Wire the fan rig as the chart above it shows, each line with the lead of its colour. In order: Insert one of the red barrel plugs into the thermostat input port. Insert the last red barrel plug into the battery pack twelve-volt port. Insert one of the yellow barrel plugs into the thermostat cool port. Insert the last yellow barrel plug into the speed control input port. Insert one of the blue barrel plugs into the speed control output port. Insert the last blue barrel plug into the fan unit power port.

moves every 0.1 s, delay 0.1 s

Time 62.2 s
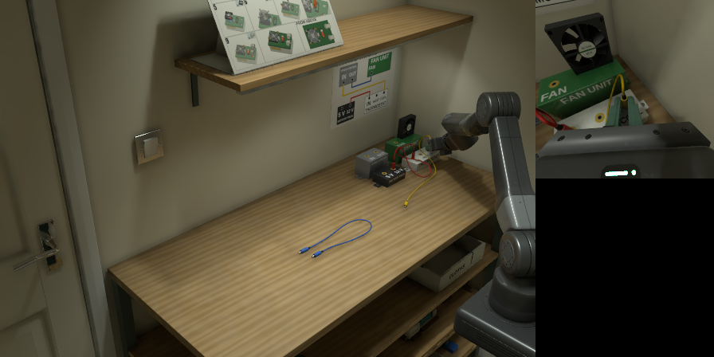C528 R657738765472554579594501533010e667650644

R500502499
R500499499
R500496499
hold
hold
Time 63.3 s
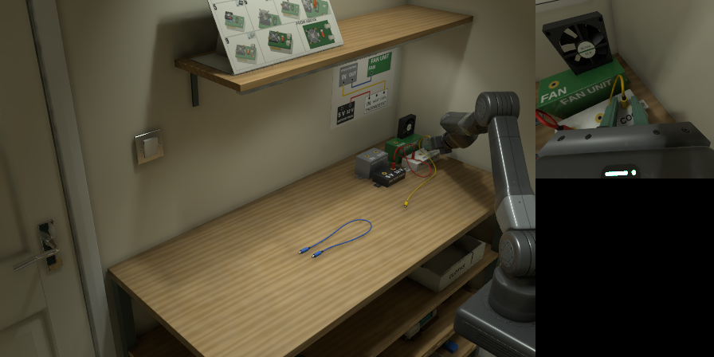C528 R657738765472557578594501533026e666649643

hold
hold
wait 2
R501494493
R503488486
R504479476
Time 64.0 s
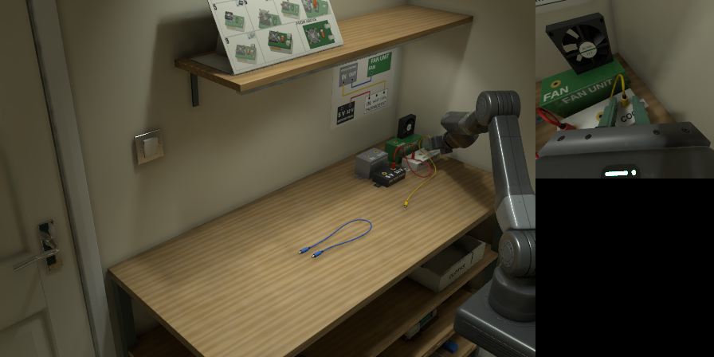C528 R657736763472557578594501533026e666646641

R503473466499500501500
R496472455493499506500
R487477449486497511500
R481485451477496514500
R477493456470497516500
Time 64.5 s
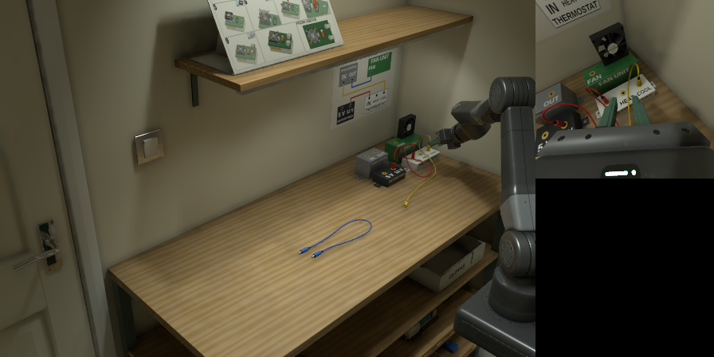C528 R653723739461566564592521534026e668631624

R475499459466499514500
R474500459464500510500
R474501459463502506500
R474502459463504502500
R475503460463505498500
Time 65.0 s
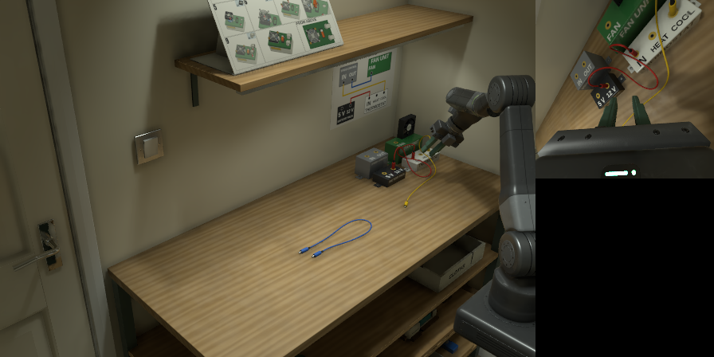C528 R640724717450585514586550505026e664631625

R477503460463506494500
R478503461464507489500
R479504461466508485500
R480507461469508482500
R481510461474507482500
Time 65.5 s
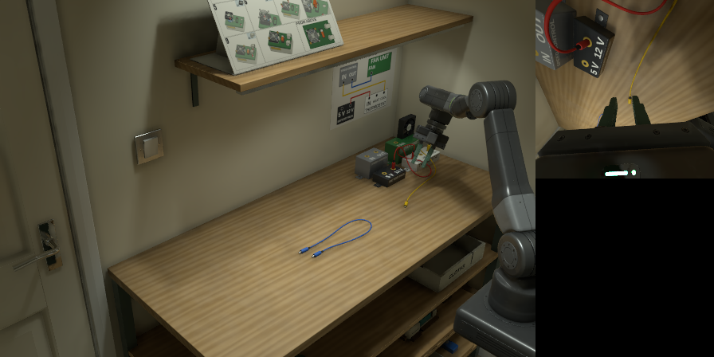C528 R628726696468587463592519466026e653639631

R483514466483505487500
R486516472491503493500
R491514481496501497500
R495510489
R498506494
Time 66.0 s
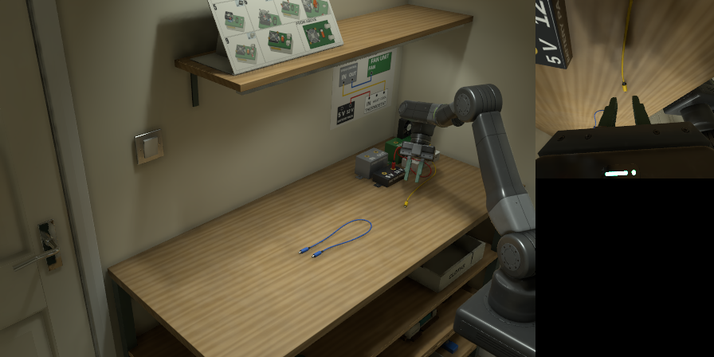C528 R622733683478583449592500460026e647640631

R499502497500500500500
hold
hold
hold
R499504496
R497510492500499500500
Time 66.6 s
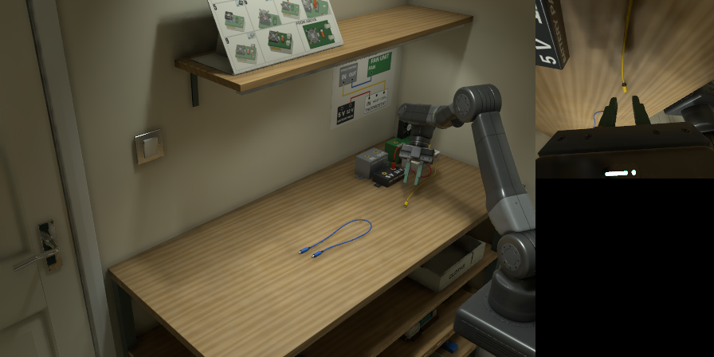C528 R621735683478583449592500460026e646640631

R495516489500498500500
R495520487500498500500
R495520487500498500500
R495516488
R496513490
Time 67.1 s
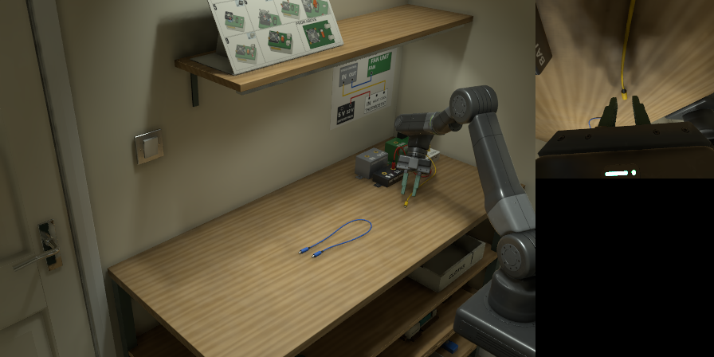C528 R619745677479583448593500463026e643642632

R497511492
R498507494
R499503496
R500501498
hold
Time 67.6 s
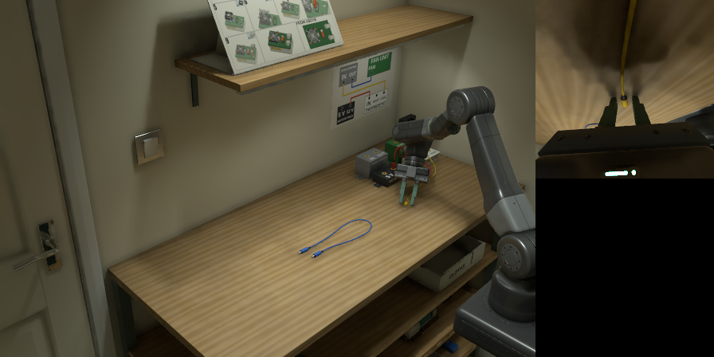C528 R617749674479583448593500463026e642642632

R500499499500500500474
hold
hold
hold
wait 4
R500492499
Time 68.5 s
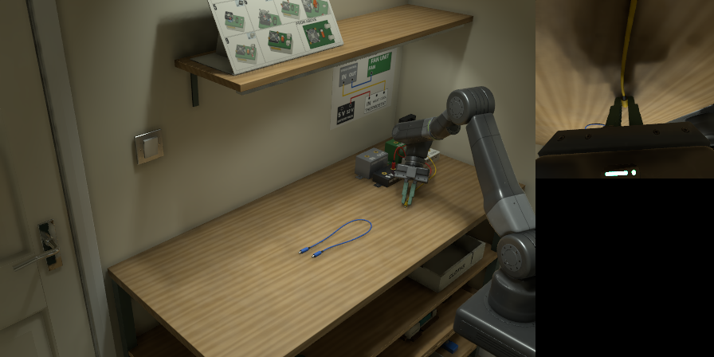C528 R617749674479583448593500463011e642643632

R500483499501500501500
R499470501503498503500
R498459505506495507500
R496457510512491514500
R494460514519487521500
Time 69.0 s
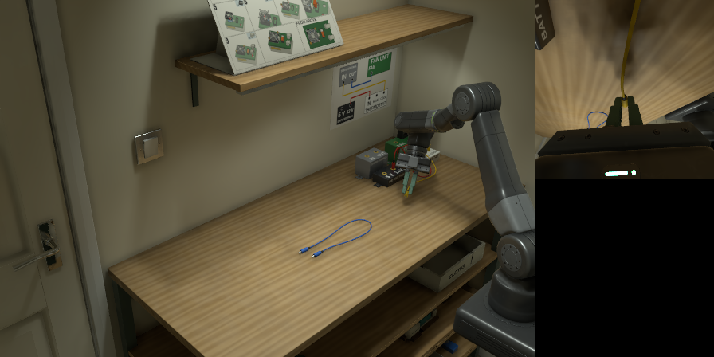C528 R617737675477584451594507466011e645637626

R493465518524485522500
R492469521526484521500
R490473526528484519500
R490475531530485517500
R489478533531485515500
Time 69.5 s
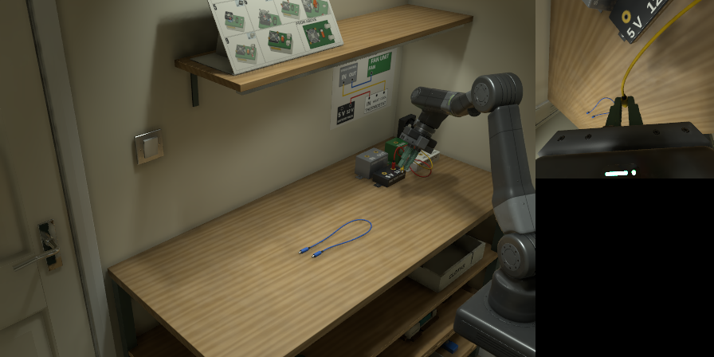C528 R612717689450585483585552513011e654626614

R489480535532486513500
R490482537534488510500
R490483538535489507500
R488486539536490504500
R487491540536491502500
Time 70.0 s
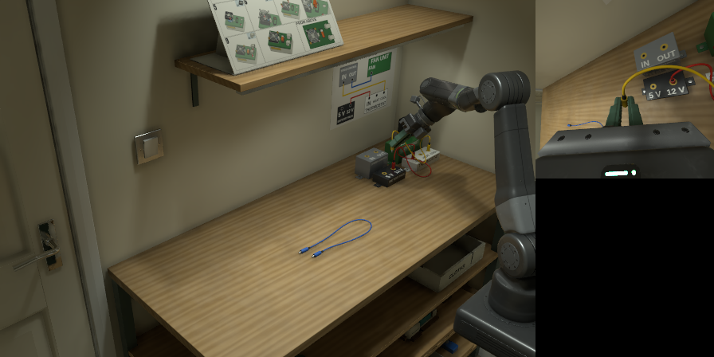C528 R606707709434573519565542564011e655625614

R484503539535493499500
R480515537532496498500
R478526528521498498500
R480531519509499499500
R484526511503500499500
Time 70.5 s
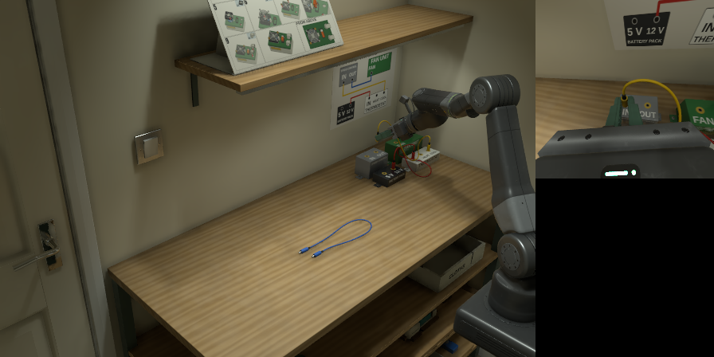C528 R595714729432557546557501582011e650633624

R489517506
R493510502
R497506501
R499503499
hold
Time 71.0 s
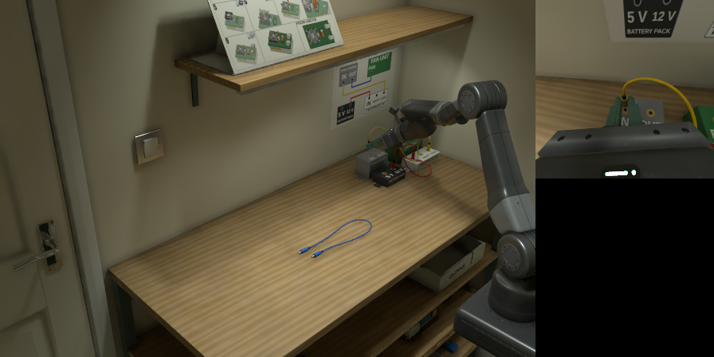C528 R591722732432556547557500582011e647636627

hold
R500499499
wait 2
R499503498
R499507498
R499508498
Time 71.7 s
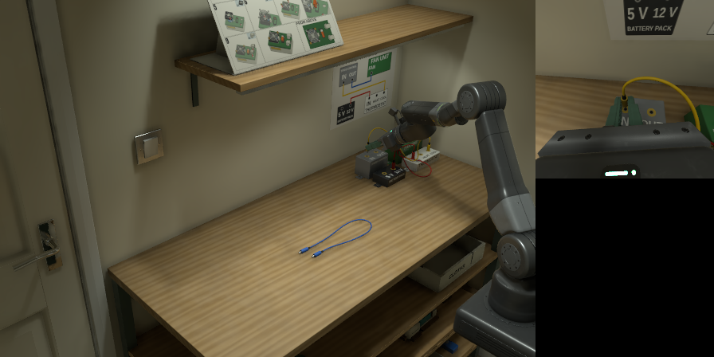C528 R590724732432556547557500582011e647637628

R500508499
R500507499
R500506499
R501506498
R501508498500500500500
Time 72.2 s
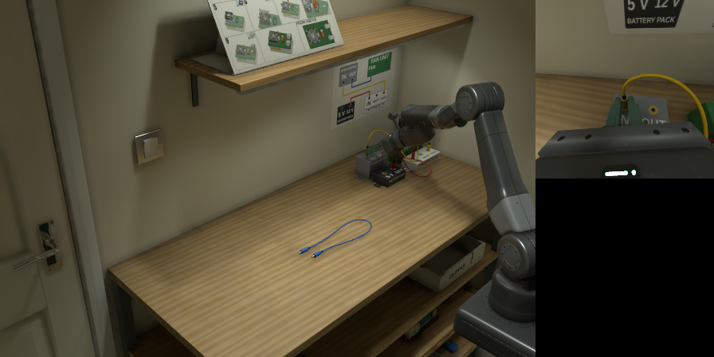C528 R590727732432556548557500582011e647638629

R500509498
R500511498
R500513498
R500514498
R500511498
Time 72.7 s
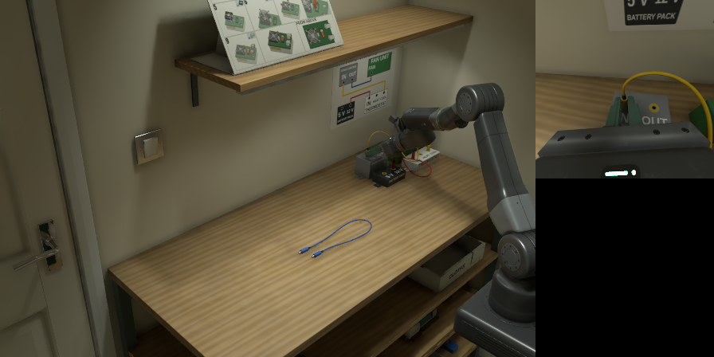C528 R591729732431554549557499582011e647639630

R500510498
R500507499
R500503499
R500500499
R500498499
hold
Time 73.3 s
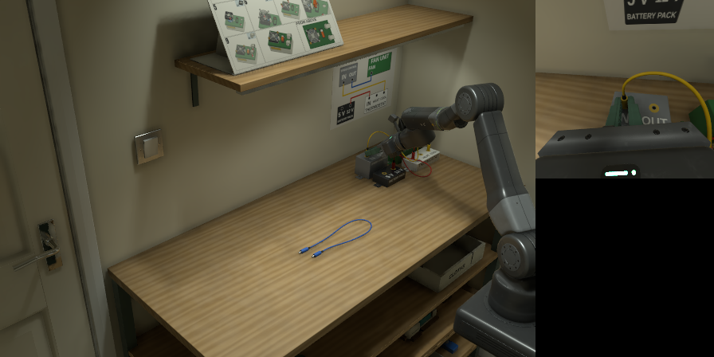C528 R590729732432555548557500582011e647639630

R500497499
hold
hold
R500498499500500500515
R500499499
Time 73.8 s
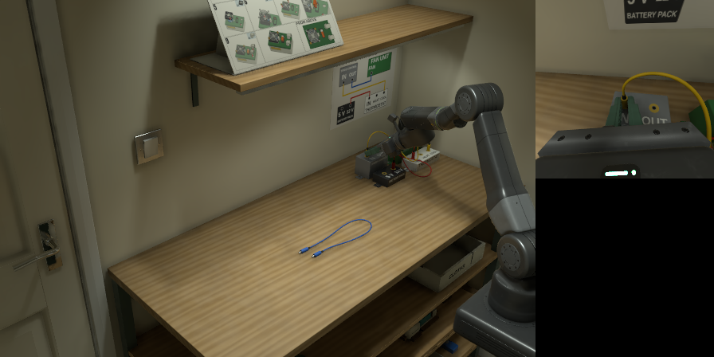C528 R590729732432556547557500582011e647639630

hold
hold
hold
hold
hold
hold
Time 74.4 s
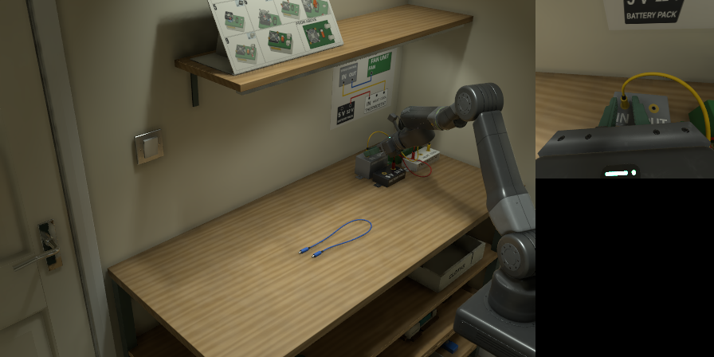C528 R590729732432556547557500582026e647639630

hold
R504494495
R508488489
R512479479
R512474468500500501500
R503475454496501503500
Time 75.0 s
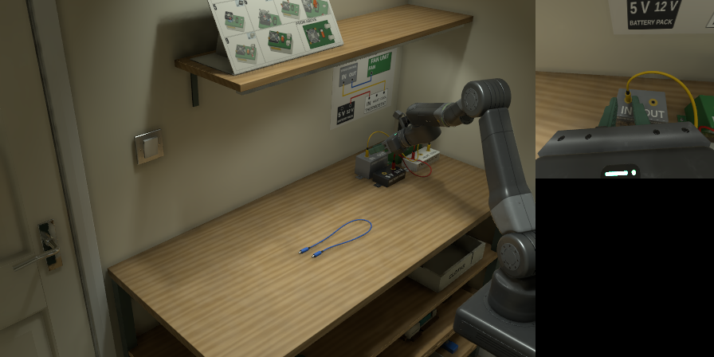C528 R595722726432556547557500582026e649634625

R492482444490502504500
R483490442481504507500
R478496445473506510500
R476501450469507510500
R476502452467508508500
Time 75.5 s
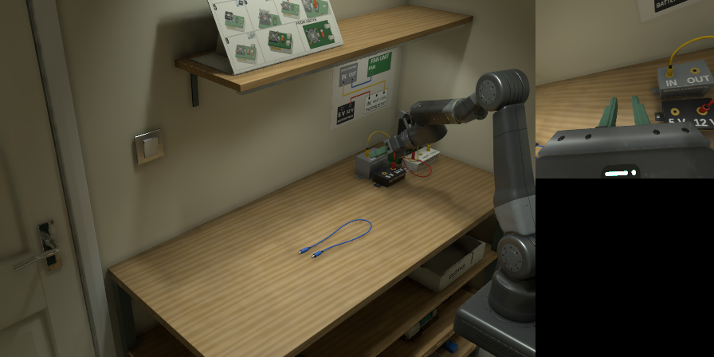C528 R587716694427561532562539568026e651621605

R475504453466509506500
R475504453466510504500
R476505453467511501500
R477505454467511499500
R478505454467512497500
